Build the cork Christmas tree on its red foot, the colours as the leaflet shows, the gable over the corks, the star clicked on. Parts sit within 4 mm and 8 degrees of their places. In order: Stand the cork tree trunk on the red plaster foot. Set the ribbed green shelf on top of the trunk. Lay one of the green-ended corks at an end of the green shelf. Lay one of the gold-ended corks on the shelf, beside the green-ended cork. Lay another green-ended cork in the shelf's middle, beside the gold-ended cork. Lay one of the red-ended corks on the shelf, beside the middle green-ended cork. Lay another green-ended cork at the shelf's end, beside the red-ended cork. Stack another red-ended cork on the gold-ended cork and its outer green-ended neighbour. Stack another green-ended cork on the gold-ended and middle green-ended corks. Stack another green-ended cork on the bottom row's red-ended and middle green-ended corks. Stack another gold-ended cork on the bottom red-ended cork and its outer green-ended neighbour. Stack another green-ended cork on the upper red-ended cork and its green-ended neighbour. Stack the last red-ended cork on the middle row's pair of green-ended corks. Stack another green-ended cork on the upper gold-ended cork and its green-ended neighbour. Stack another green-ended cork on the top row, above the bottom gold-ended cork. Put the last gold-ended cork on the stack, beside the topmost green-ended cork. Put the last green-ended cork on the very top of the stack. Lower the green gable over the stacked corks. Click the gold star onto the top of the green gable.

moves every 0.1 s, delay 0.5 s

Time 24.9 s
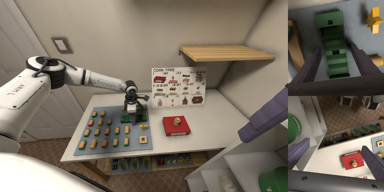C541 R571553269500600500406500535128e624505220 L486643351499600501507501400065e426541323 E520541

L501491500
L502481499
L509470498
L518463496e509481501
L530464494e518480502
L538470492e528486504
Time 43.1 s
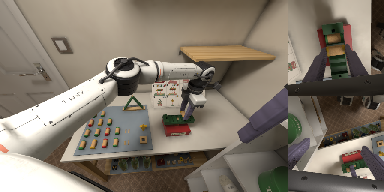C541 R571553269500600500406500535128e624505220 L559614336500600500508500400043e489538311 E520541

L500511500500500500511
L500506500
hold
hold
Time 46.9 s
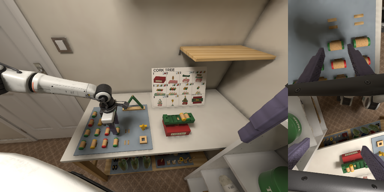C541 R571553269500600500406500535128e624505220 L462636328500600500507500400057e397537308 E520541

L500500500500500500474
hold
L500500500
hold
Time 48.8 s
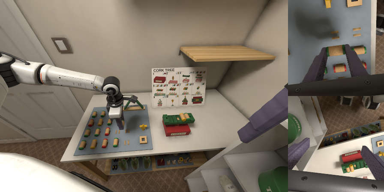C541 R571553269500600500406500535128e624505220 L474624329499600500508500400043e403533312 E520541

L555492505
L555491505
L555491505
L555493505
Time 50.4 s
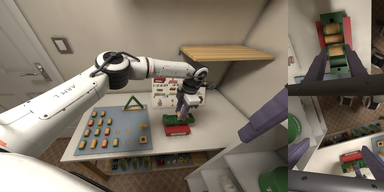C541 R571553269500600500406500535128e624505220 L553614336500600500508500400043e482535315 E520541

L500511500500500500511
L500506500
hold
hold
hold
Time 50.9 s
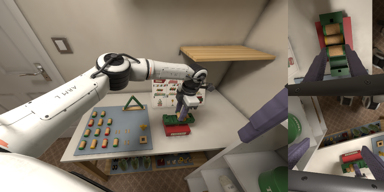C541 R571553269500600500406500535128e624505220 L553616336499600500507500400043e482536315 E520541

hold
hold
hold
L500490500
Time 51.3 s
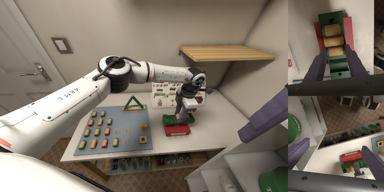C541 R571553269500600500406500535128e624505220 L553619336499600500507500400043e482538315 E520541

L497480500
L481478499
L463483497500500500503
L451492496
L447501495e446487513
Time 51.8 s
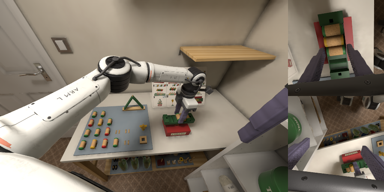C541 R571553269500600500406500535128e624505220 L553619336499600500507500400054e482538315 E520541

L446507495
L446510495
L445512495
L445512495
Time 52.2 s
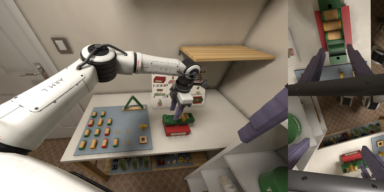C541 R571553269500600500406500535128e624505220 L542610335500600501507501400054e473531319 E520541

L446512495
L447512495
L446512495e452502488
L446511495e451502484
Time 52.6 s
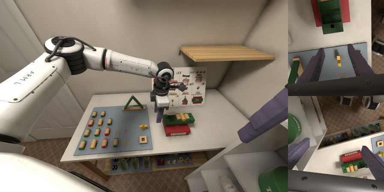C541 R571553269500600500406500535128e624505220 L519614333500600501507501400057e449528323 E520541

L447511495e452506481
L447512495e455508478
L447513495
L448513495
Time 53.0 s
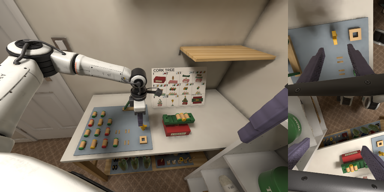C541 R571553269500600500406500535128e624505220 L495619331500600501507501400057e427529322 E520541

L450513496
L454514496
L466513497
L479511498
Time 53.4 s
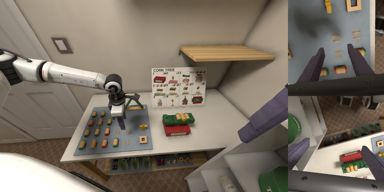C541 R571553269500600500406500535128e624505220 L472624329500600500507500400057e405531313 E520541

L490507499
hold
hold
hold
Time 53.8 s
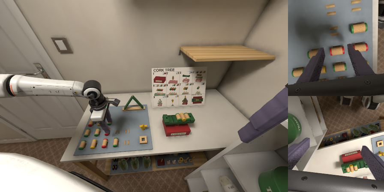C541 R571553269500600500406500535128e624505220 L451630327500600500507500400057e387537299 E520541

L500510501500499500500
L500520501
L499524500
L500521500
L500512500
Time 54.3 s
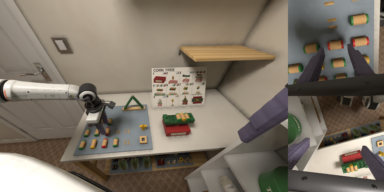C541 R571553269500600500406500535128e624505220 L447632327500600500507500400057e384539296 E520541

hold
L500500500
L500500500500500499474
hold
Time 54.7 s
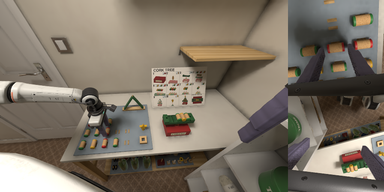C541 R571553269500600500406500535128e624505220 L447639327499600500508500400057e386540298 E520541

L500500500500500500500
hold
hold
hold
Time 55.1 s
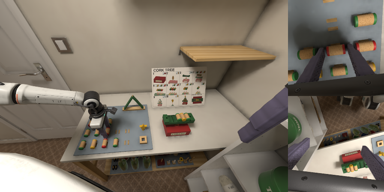C541 R571553269500600500406500535128e624505220 L447642327500600500508500400057e386541298 E520541

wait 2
L501490500
L504480501
L515471502
L527468502
L539471503
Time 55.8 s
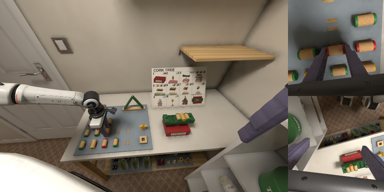C541 R571553269500600500406500535128e624505220 L447642327500600500508500400043e386541298 E520541

L546477504
L549482504
L551485505
L551488504
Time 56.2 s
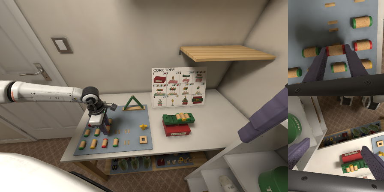C541 R571553269500600500406500535128e624505220 L450635328500600500508500400043e386540298 E520541

L552489504e546491522
L552489505e546490518
L552489506
L552490505
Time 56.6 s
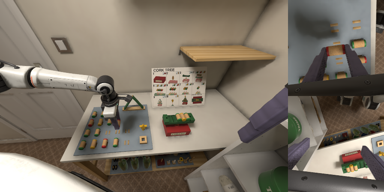C541 R571553269500600500406500535128e624505220 L469624329500600500508500400043e400535310 E520541

L552490504
L551489504
L552490505
L552491505
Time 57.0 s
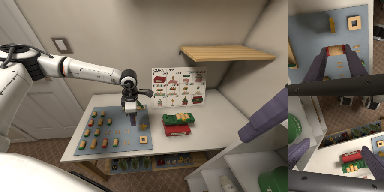C541 R571553269500600500406500535128e624505220 L491618331499600500508500400043e420531320 E520541

L552493505
L550496505
L545500504
L532505503
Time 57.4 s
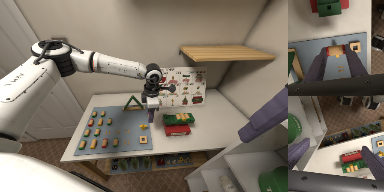C541 R571553269500600500406500535128e624505220 L514614333499600500508500400043e442530324 E520541

L518508503
L508507502
hold
hold
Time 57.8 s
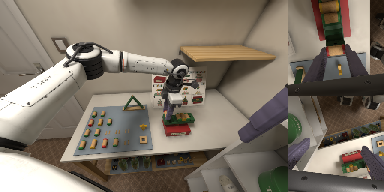C541 R571553269500600500406500535128e624505220 L537611335499600499508499400043e464532322 E520541

hold
L499505501
L499511500
L499513500500501500500
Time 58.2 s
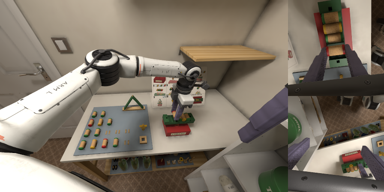C541 R571553269500600500406500535128e624505220 L547613336500600500508500400043e474535318 E520541

L500511500500501500511
L500506500
L500502500
hold
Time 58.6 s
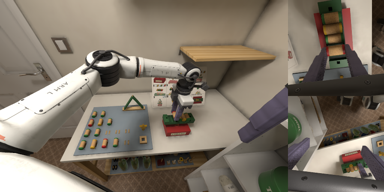C541 R571553269500600500406500535128e624505220 L547615336500600500508500400043e474535319 E520541

hold
hold
hold
hold
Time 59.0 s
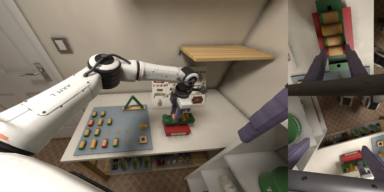C541 R571553269500600500406500535128e624505220 L546619336500600500507500400043e475538319 E520541

hold
hold
L500491500
L497482499
L484479495e482481505
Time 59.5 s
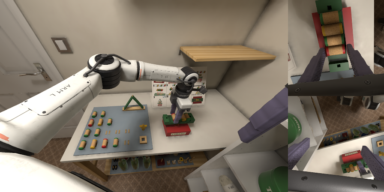C541 R571553269500600500406500535128e624505220 L546619336500600500507500400054e474538319 E520541

L469483490500500500503
L458493488
L453502486
L451508485
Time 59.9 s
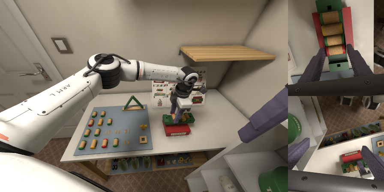C541 R571553269500600500406500535128e624505220 L546617336500600500507500400054e474537319 E520541

L451511485
L451513485
L452514485
L452514486
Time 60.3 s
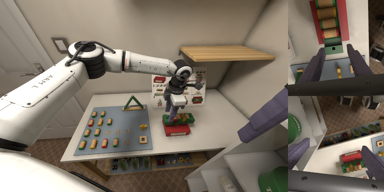C541 R571553269500600500406500535128e624505220 L535611332500600501507501400054e461530322 E520541

L452514486
L452514485e459504489
L452513485e457503485
L453513486500499501500
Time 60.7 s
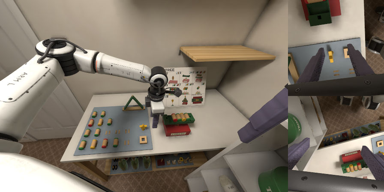C541 R571553269500600500406500535128e624505220 L513615326501600501507501400057e440529324 E520541

L453515486
L456516487
L461515488
L471513491
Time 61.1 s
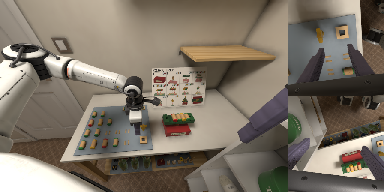C541 R571553269500600500406500535128e624505220 L492621319501600500507500400057e420531320 E520541

L482511494
L492507497
hold
hold
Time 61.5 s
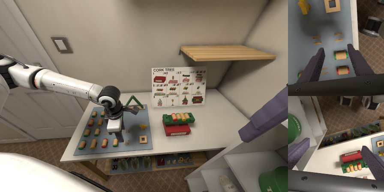C541 R571553269500600500406500535128e624505220 L470628313500600501508500400057e397536308 E520541

hold
L500510501
L501521501499501500500e508505507
L501524501e507507507
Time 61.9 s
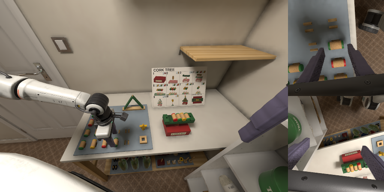C541 R571553269500600500406500535128e624505220 L463632311500600500508500400057e393538305 E520541

L501520501e505510505
L500512499
L500504500
hold
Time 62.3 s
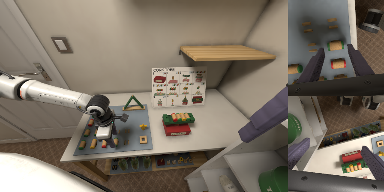C541 R571553269500600500406500535128e624505220 L463635311500600500508500400057e394539306 E520541

L500500500501500500474
hold
hold
hold
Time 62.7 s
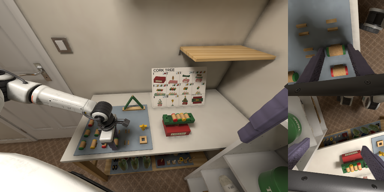C541 R571553269500600500406500535128e624505220 L464642311500600499507499400057e396542308 E520541

hold
hold
L501489501
L504478502
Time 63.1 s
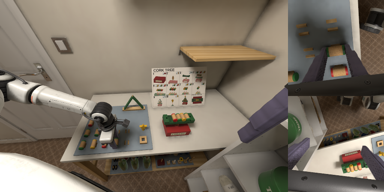C541 R571553269500600500406500535128e624505220 L464642311500600500507500400043e396542308 E520541

L515470505
L528467509
L539469513
L546474514e541483524
L549480515e547485523
L551483516e546489519
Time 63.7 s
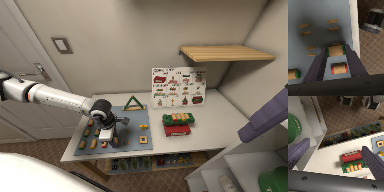C541 R571553269500600500406500535128e624505220 L465636311500600500507500400043e397540308 E520541

L551485516e546492515
L551486517500500499500
L552486517
L551488517
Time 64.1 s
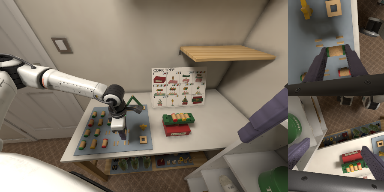C541 R571553269500600500406500535128e624505220 L480624316499600500507500400043e409534315 E520541

L551488517
L551489517
L550493516
L546497515
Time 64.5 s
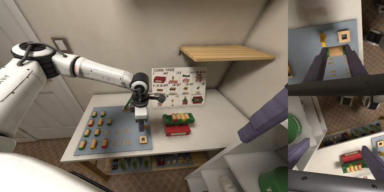C541 R571553269500600500406500535128e624505220 L502617323499600499507500400043e430531323 E520541

L533503511
L520508508
L508507504
hold
